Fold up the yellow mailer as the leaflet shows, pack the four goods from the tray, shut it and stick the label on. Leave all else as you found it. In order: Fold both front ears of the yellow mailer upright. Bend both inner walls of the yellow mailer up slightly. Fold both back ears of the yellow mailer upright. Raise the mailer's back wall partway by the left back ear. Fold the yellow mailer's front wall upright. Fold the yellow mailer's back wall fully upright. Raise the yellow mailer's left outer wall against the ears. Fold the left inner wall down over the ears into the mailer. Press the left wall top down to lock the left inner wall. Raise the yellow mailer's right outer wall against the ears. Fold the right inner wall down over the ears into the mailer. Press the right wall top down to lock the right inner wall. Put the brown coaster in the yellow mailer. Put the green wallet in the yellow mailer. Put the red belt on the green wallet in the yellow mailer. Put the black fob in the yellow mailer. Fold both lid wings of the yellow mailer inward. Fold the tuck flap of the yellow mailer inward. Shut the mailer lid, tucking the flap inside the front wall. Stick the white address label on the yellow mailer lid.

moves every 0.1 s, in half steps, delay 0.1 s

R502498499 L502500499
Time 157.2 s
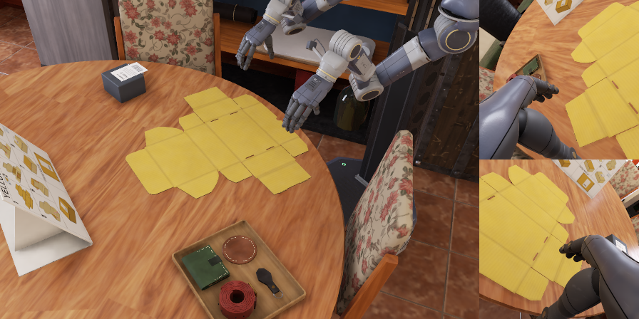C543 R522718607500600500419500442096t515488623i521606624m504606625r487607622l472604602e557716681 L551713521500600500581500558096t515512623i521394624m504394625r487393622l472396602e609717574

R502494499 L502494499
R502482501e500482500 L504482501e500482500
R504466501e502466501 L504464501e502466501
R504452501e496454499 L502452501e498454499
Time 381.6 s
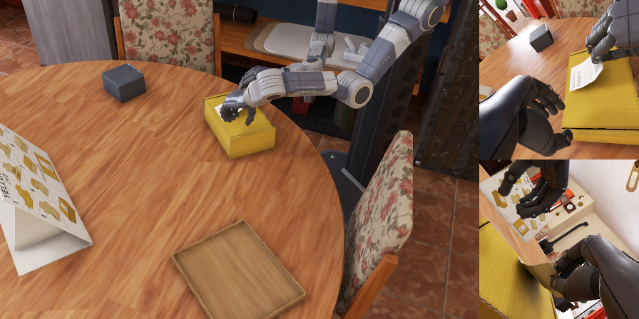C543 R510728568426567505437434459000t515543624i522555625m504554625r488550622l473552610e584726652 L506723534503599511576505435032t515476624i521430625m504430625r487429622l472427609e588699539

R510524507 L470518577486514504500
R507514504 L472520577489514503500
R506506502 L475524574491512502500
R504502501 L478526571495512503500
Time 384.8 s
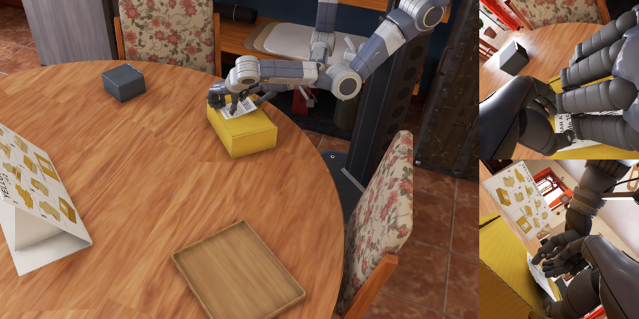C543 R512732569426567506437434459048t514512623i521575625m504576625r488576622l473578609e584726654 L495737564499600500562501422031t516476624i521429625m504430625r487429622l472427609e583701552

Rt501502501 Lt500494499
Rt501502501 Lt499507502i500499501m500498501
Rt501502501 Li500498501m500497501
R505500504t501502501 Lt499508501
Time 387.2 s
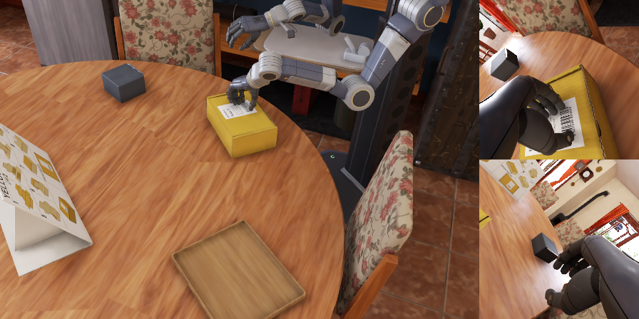C543 R502716631447585505420452464032t515524624i521571625m504571625r488571622l472574609e596722690 L512737571499600500563501422033t516478625i521430625m504430626r487429622l472427609e596713555

hold
hold
L506506500t500499499m501498500
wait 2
R502500499 Lt499500500
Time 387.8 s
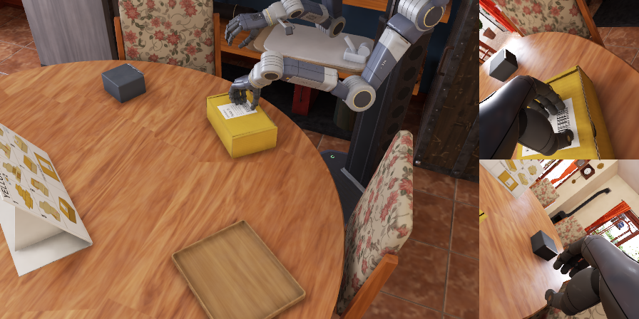C543 R502716632448585506419453464032t515523624i521570625m504571625r488571622l472574609e596722689 L513737571499600500563501422032t516477624i521430625m505430625r487429622l472427609e598714555

R503500497 Lm500498501
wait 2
R502500501 Lm499498501
hold
L506496500
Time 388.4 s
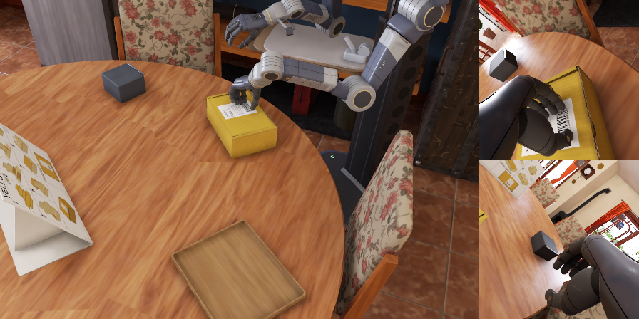C543 R502716632448585506419453464032t515523624i521570625m504571625r488571622l472574609e596722689 L513737571499600500563501422032t515477624i521430625m504430625r487429622l472427609e598714555

L506480500
L510458493500496500500t500501500i500499500r500499500l500499500
L519438478501490502500m500500499
L534436456504482507500t500502500i500498500r500498500l500498500
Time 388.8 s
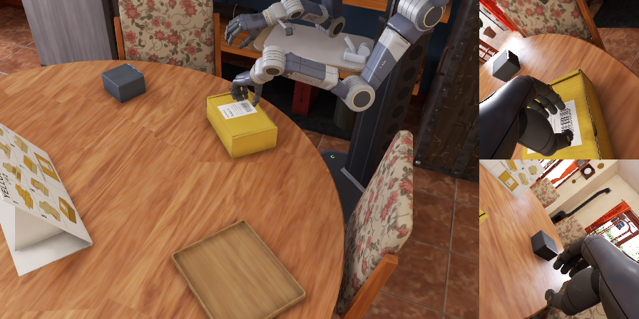C543 R502716632448585506419453464032t515523624i521570625m504571625r488571622l472574609e596722689 L514731570500600500564500423033t515477624i521429625m504428626r487429622l472427609e597714555

L549448431505472510500
L560462415507464510500t500502500i500498500m500499500r500498500l500498500
L564468408509460513500
L564470406509460513500t500502500i500498500m500498500r500498500l500498500
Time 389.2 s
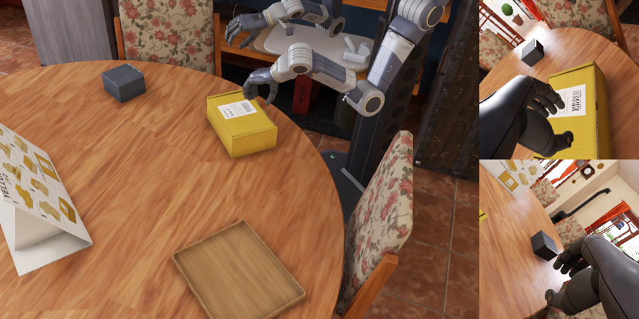C543 R502716632448585506419453464032t515523624i521570625m504571625r488571622l472574609e596722689 L524721555491600504579510440036t515479624i521427625m504428625r487427622l472425609e604717553

L564468408507460512500
L561470411507462512500t500502500i500498500m500498500r500498500l500498500
L560472415507464510500
L549476429506470508500t500502500m500498500
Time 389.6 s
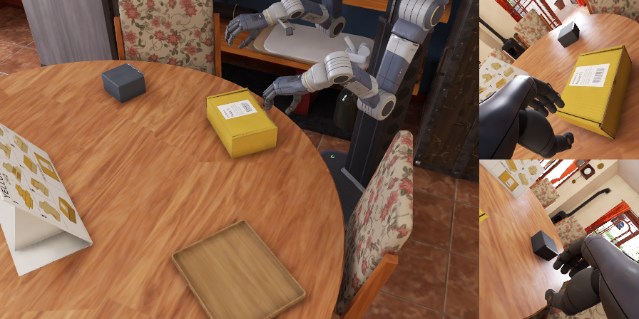C543 R502716632448585506419453464032t515523624i521570625m504571625r488571622l472574609e596722689 L537714535479598506592521467040t515481624i521425625m504426625r487425622l472423609e614721554

L535482450504478507500
L520490473501486504500
L509496490
L502498499500500500500
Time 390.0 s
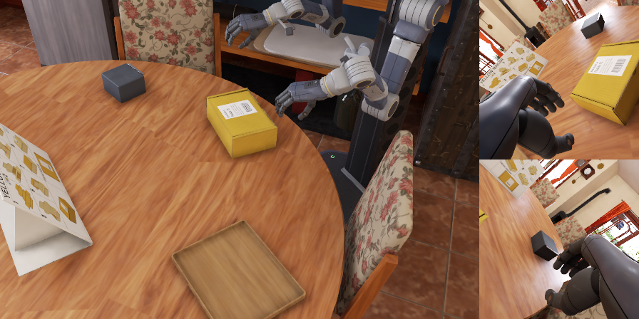C543 R502716632448585506419453464032t515523624i521570625m504571625r488571622l472574609e596722689 L544711525474596505595526481043t515482624i521425625m504424625r487424622l472422609e617722554

hold
hold
hold
hold
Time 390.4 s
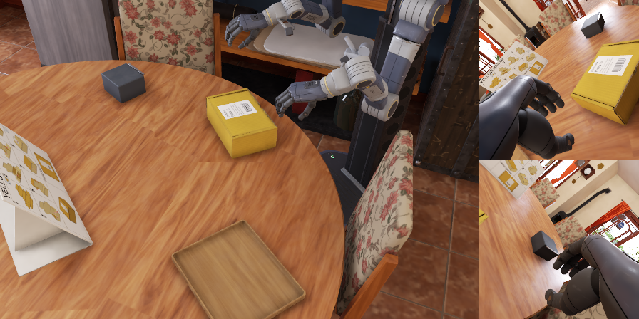C543 R502716632448585506419453464032t515523624i521570625m504571625r488571622l472574609e596722689 L544711525474597505595526481043t515482624i521425625m504424625r487424622l472422609e617722554

hold
hold
hold
hold
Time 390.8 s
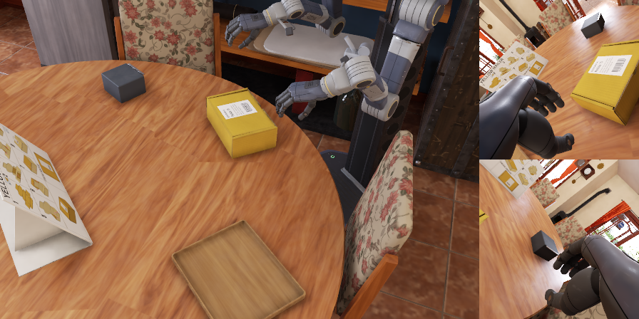C543 R502716632448585506419453464032t515523624i521570625m504571625r488571622l472574609e596722689 L544711525474597505595526481043t515482624i521425625m504424625r487424622l472422609e617722554

hold
hold
hold
hold
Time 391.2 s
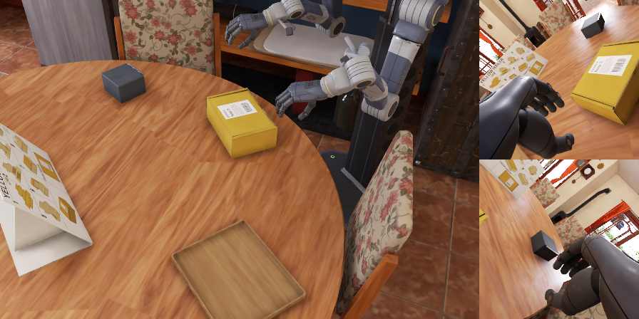C543 R502716632448585506419453464032t515523624i521570625m504571625r488571622l472574609e596722689 L544711525474597505595526481043t515482624i521425625m504424625r487424622l472422609e617722554

done
